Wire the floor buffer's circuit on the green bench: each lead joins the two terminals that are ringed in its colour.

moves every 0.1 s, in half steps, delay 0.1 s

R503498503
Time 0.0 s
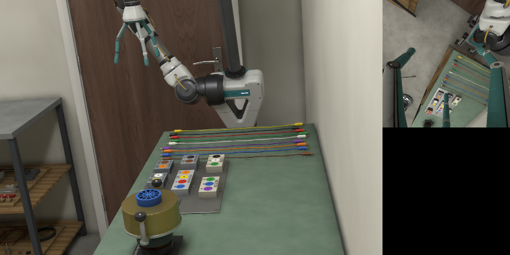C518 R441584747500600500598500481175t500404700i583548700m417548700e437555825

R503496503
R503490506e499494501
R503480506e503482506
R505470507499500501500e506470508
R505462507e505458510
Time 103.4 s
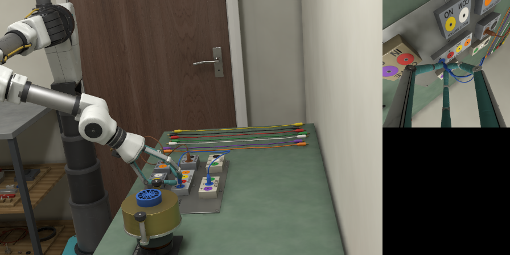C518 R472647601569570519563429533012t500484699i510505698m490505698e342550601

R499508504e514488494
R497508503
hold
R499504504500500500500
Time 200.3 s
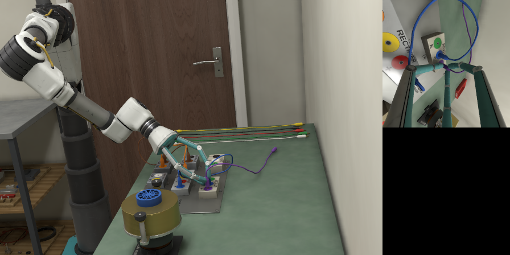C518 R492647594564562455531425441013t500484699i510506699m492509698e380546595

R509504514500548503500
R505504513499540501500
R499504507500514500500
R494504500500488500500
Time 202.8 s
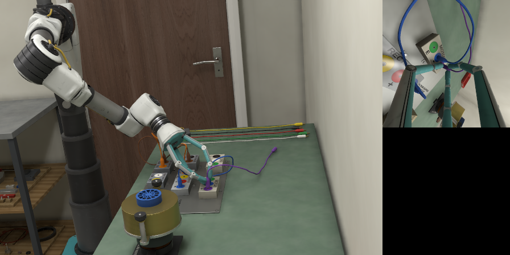C518 R493648594555562444521425437014t500484699i510506699m493509698e390550597

R490502496500472500500
hold
hold
hold
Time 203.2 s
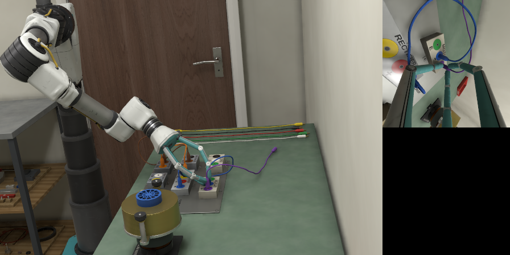C518 R492648594563562453530425441013t500484699i510506699m492509698e383548595

hold
R501494499512496519500t500501500i500500501m498497501
R505486494524492539500t500505499i495497499m503494499
R510480493533490552500t500510497i488493496m509490496
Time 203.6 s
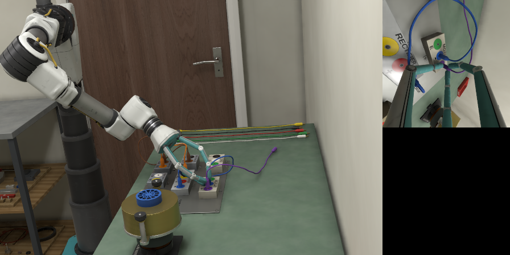C518 R492648594560566455534428439014t500485699i511507699m491508699e382547595

R512476492536488555500t500513495i482490492m516490493
R512480492538490557500t500497501i500502500m497503501
R515482492541492559500t500493503i501505501m496506502
R517486491541492562500i503507502m495508502
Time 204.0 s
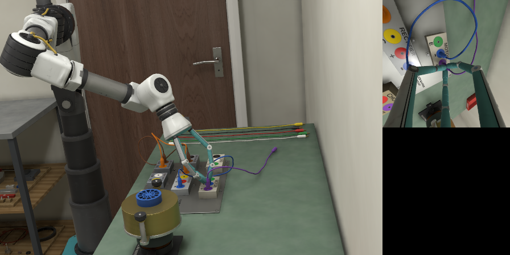C518 R493646592537589474556456430006t500491698i510503698m491502698e382545595

R518486495541494559500m497504501
R518488498538496554500m499500500
R513488504527498539500i500499500m501498500
hold
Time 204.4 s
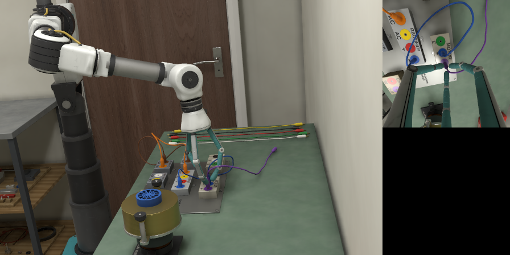C518 R494645591506600496567492426016t500487699i512508700m487508700e398545598

R499494504506500508500
hold
hold
hold
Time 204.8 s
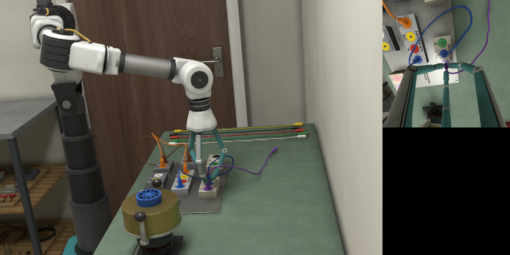C518 R495645592500600500568500426014t500487699i512507700m489507700e405545600

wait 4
R497498503
hold
hold
Rt500504500i496497500m504498500
Rt500505500i495497500m505497500
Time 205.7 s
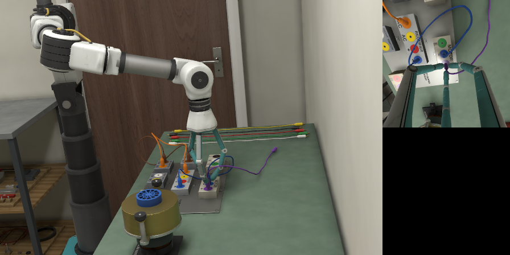C518 R495645592500600500568500426014t500487699i512507700m489507700e405545600

Rt500505500i495497500m505497500
Rt500501500i498499499m502499499
Rt500506498i491495496m509495496
Rt500511495i485491493m515491493
Rt500515494i481489491m519489491
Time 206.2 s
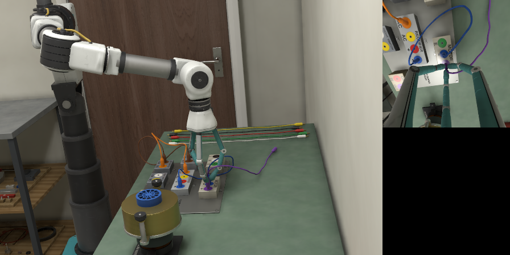C518 R495645592500600500568500426006t500491700i508505700m492505700e405545600

R497498503
R497500503
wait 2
R494502503
R492506506
R492510506
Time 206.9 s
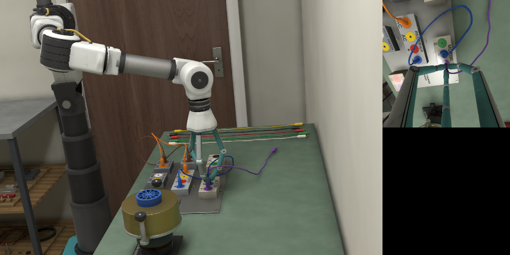C518 R495645592500600500568500426004t500492699i508505699m492504699e405545600

R493514507
R495518506
R495522506e513500504
R493522505e510498504
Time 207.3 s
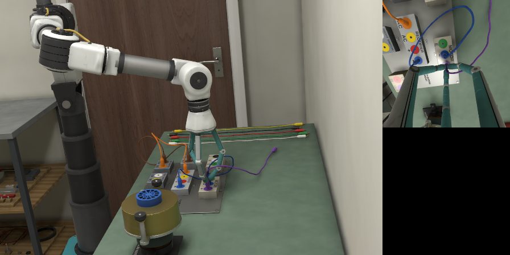C518 R494646593501600500568499426004t500492699i508504699m492505699e405546600

Re506502503
R493520502
R493520502
hold
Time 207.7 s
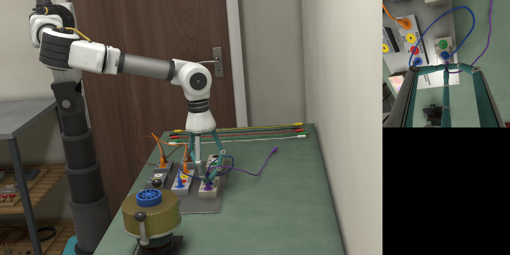C518 R494646593501600500568499426004t500492699i508504699m492505698e405545600

hold
R493520499
R491522495
hold
R493516499
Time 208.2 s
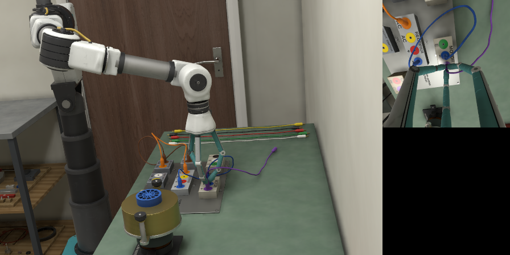C518 R494647593501600500568499426004t500492698i508505699m492505698e406545600

R493516499
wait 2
R493508499t500511496i484491494m516491494
R493502499t500503498i493496497m507496497
R493500499t500494500i503502500m496502500
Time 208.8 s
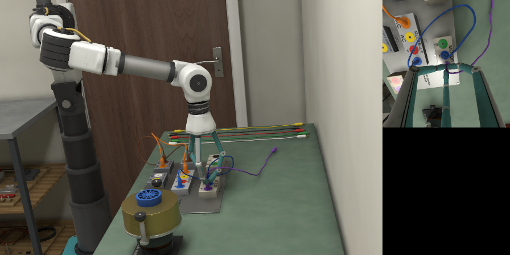C518 R494647593501600500568499426004t500492699i508504699m493504698e406545600

R493496499t500491501i507504501m493504501
R493476502t500491501i507505501m491505501
R494446503t500495501i505504501m494503501
R499400504t500499500i502502500m498501500
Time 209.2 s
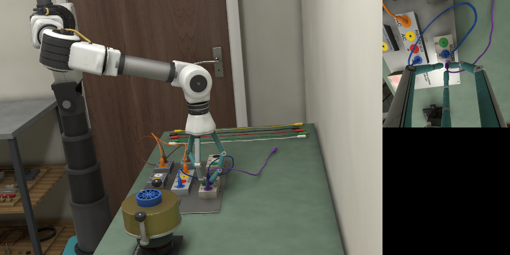C518 R493647592500600500568500426020t500483699i514508699m487508699e405545600

R499368504500496500500i499500500
R502356510500480500500t500501500m501500500
R506366517500462500500
R517394529499442501500e516476504
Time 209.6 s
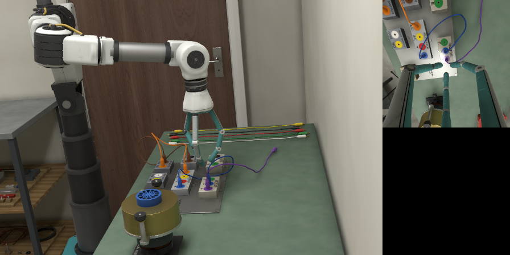C518 R494628592501600500570500428023t500482699i515509699m484509699e401542599

R527420539499428501500
R535450551500420503500
R540472556501416501500
R541492559501414501500
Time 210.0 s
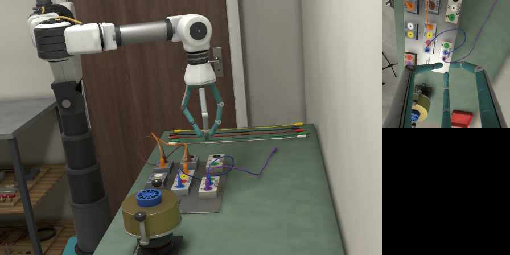C518 R498613598500600500591500459022t500483699i515509699m485509699e404538600

R540502556500412500500
R538510554500412500500e545500517
R535514551500412500500e545500517
R535514551500412500500e540500518
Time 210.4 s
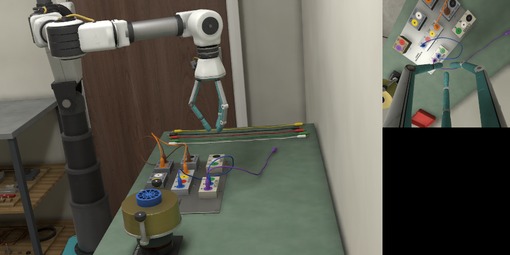C518 R505613607500600500600500509022t500483699i515509699m485509699e412538603

R533514550500412500500e540502518
R534512548501412499500
R532514548500412500500
R532514545500410500500
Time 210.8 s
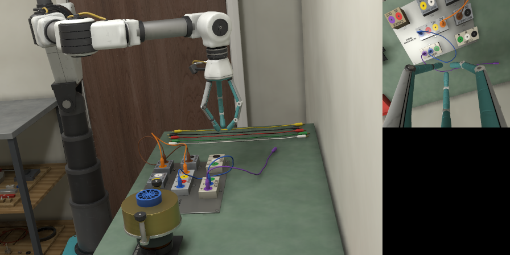C518 R511616615500600500583500556022t500483699i515509699m485509699e419538606

R532514545500410500500
R532512545500410500500
R529512546500416500500e536502523
R521506533500440500500
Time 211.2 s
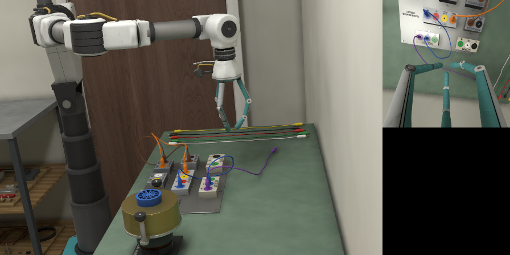C518 R516619622499600500544501590022t500483699i515509699m485509699e425539609

hold
hold
hold
hold
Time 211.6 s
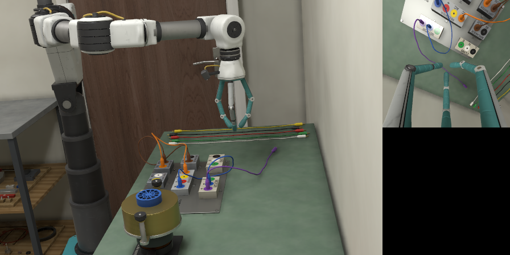C518 R519620626499600500519501598022t500483699i515509699m485509699e428539612

hold
R508502518494470500500
R518508533489442500500
R526512546483420498500
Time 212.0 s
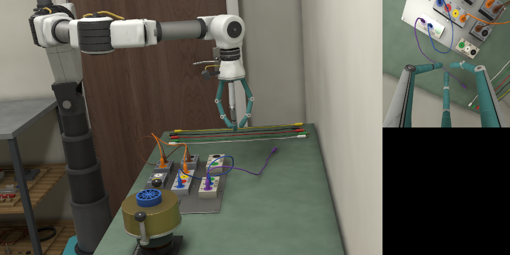C518 R520620627499600498511502599022t500483699i515509699m485509699e429539612

R529514551480414498500
R526512548479414494500
R526512548477414490500e513504509
R525514547477416487500e501506501
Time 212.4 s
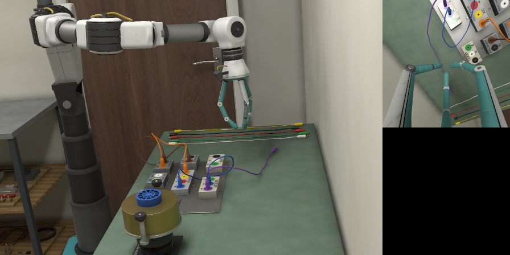C518 R525623634505599487463513592022t500483699i515509699m485509699e434540615

R523514549477416484500e491506495
R522518547478416480500e484512488
R522520544479416475500
R520526543483416471500
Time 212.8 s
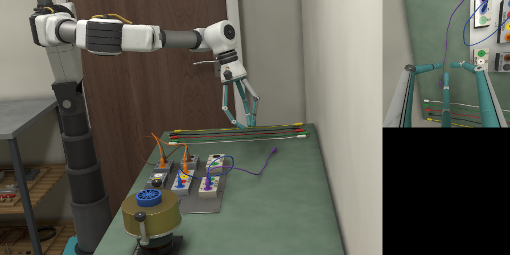C518 R531626641522596481427530561022t500483699i515509699m485509699e433541615

R520528540486418468500
R520534537490420466500
R521538536493420466500
R520546535497420465500
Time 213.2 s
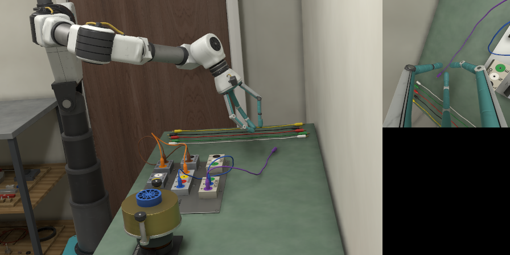C518 R537631648546588490414548519022t500483699i515509699m485509699e427545611

R520550532501420463500
R521556527506424462500
R521560525508428464500
R518560522512438470500
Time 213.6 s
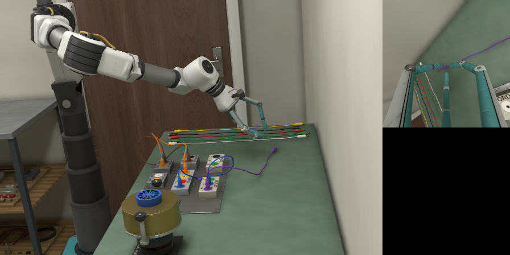C518 R542639655563577515426564482022t500483699i515509699m485509699e419551607

R516554518512450475500
R515542514509468481500
R510532512505482486500
R505520510
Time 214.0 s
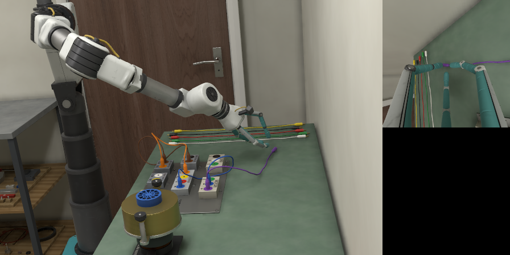C518 R545647659565566537442575467022t500483699i515509699m485509699e421553608

R499510507501498496500
hold
hold
hold
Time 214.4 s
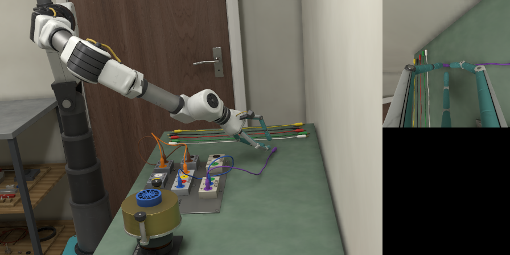C518 R546650660566564539445576467022t500483699i515509699m485509699e421556609

hold
hold
hold
R497498506
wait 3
R500502511501490501500
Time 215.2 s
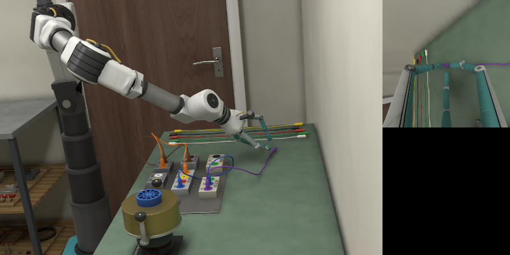C518 R546650660566564539445577467022t500483699i515509699m485509699e421557609

R506506514501482501500e566434531
R516504509500470500500
R520506502499460499500e597442565
R523502502499450499500e588484570
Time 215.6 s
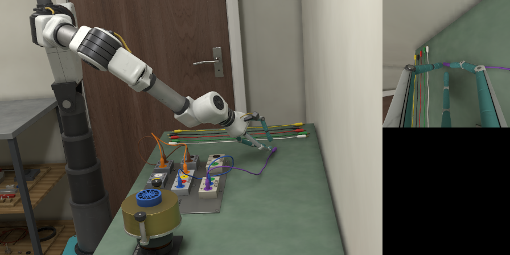C518 R547651662561564546449577462022t500483699i515509699m485509699e429549613

R517510505499444501500e579534573
R515518511500442503500e571570582
R513522512500446503500e564598589
R513522515499456501500e550614590
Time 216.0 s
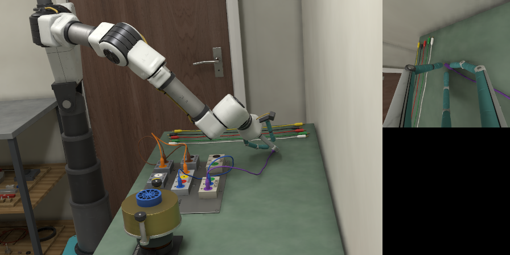C518 R550653664544564563463577447022t500483699i515509699m485509699e443549624

R508524515500472500500e528608572
R502522513e512588552
R497516506
hold
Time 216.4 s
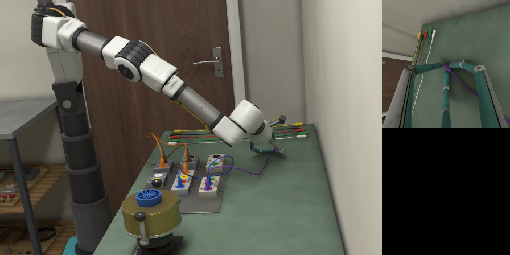C518 R552657666533564569472577442020t500483699i514507699m485507699e449564636

R494504503
Ri501504501m500504501
Ri502505502m499505502
hold
R494496503i502506502m499506502
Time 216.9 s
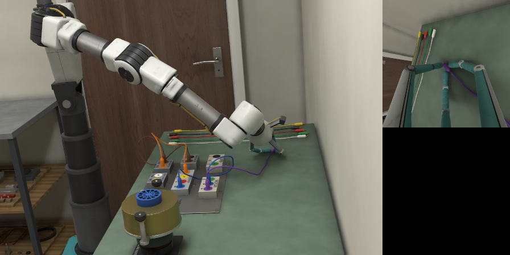C518 R552658666533564569472577442019t500483699i514506699m486506699e449567637

R494488503i502507502
R494488503499502501500m498506502e493498490
R492490500499504501500m497505502e489500485
R492498500500504500500e488512492
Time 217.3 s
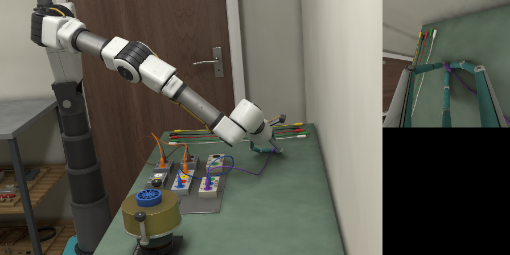C518 R552657666533564569472577442022t500483699i515509700m486510700e449565636

R493506499e492522503
R496510502i501502500e496530513
R496512504m499502500e498530514
R496510504m499504500e496526513
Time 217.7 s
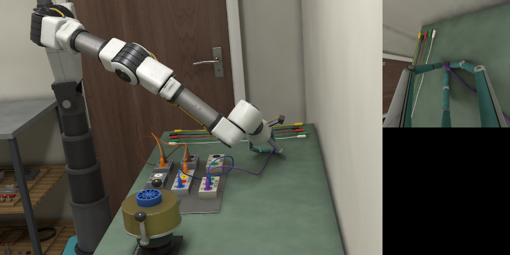C518 R551657665534564569471577443021t500483699i515508700m485508700e447566634

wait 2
Ri502506501m499507501
Ri502507501
Ri503508502m500508501
Rt500502500i486494496m515494496
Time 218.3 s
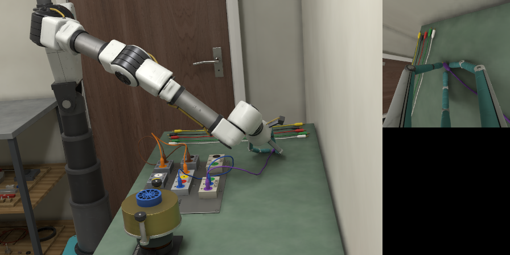C518 R551657665535564569471577443020t500483699i515507698m485506699e447568635

Ri485494496m516494495
Ri488495496m512495496
Ri494503499m506503499
Ri495504500
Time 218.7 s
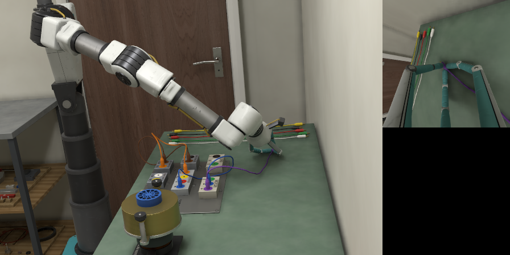C518 R551659665534564569471577443009t500485699i509501697m491501697e447568635

Rm505503500
hold
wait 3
R497490503
R496482504
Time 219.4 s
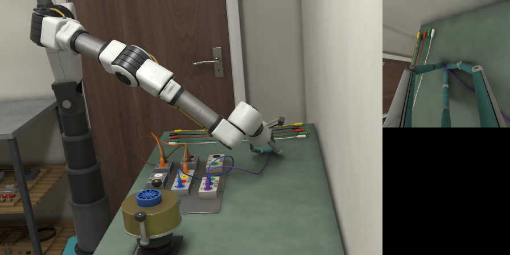C518 R551658666534564569471577443010t500485699i509503698m491503698e447568635

R497472503e494492492
R496464504i493498498m507498498e491488486
R494464503i491496497m510497497e491492486
R496470502i489496496m511496496e491494492
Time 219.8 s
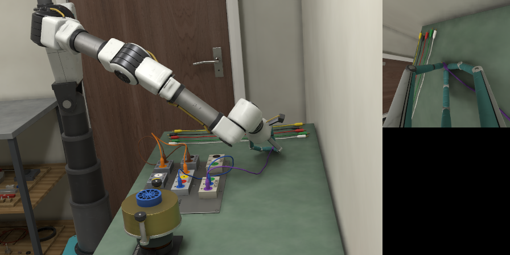C518 R551655666534564569471577443011t500485699i509505698m491505698e446565633

R497480503i488497496m512496496e497502500
Rm512497496e500506506
hold
hold
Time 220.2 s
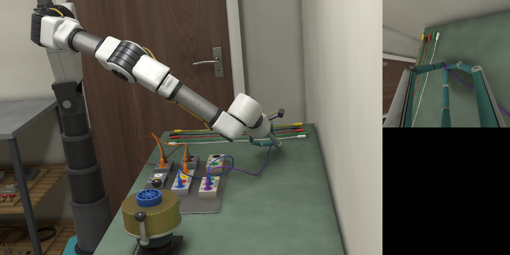C518 R552652666535564568471577443009t500485699i509503698m492503698e445563631

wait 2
R490476499500504500500
R484454496500512500500e464472453
R476432491500528500500e432450418
R470418488499542499500e407442403
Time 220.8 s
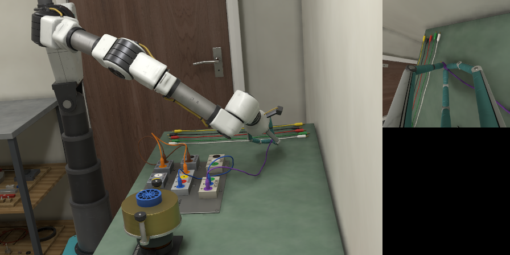C518 R551648665537564567468577444009t500485699i509503698m492503698e443560627

R461414486499558499500e393430401
R453414484499568499500
R441426481501576499500
R435438479501580499500
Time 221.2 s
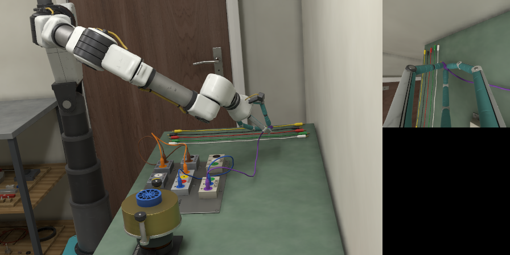C518 R546635660557565550452576456009t500485699i509503698m492503698e426548611

R435452476503582497500
R435466473503584497500
R435482470500584503500e457498479
R432496465499586510500e474526487
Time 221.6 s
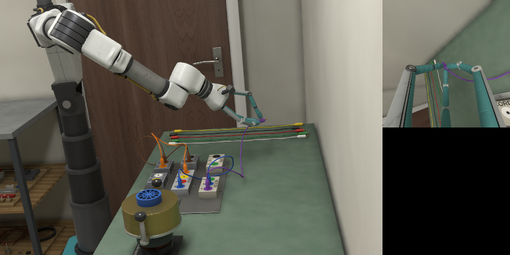C518 R537627654575563520439578485009t500485699i509503698m492503698e415535604

R435498464499586516500e501532499
R441498467499586518500e519534509
R446496470502586521500e536538517
R449496469505586521500e543536521
